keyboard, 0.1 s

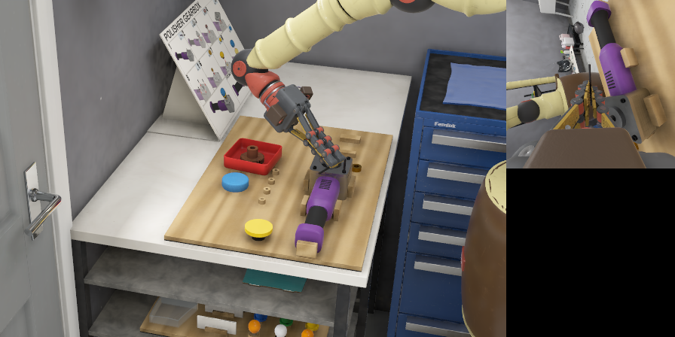R 185 825 1571, 63 49 -60, -37 87 32, 3. Base. Camera 943, 1 48 88, 100 -2 0

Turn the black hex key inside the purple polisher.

> a2 w4 e6 x3
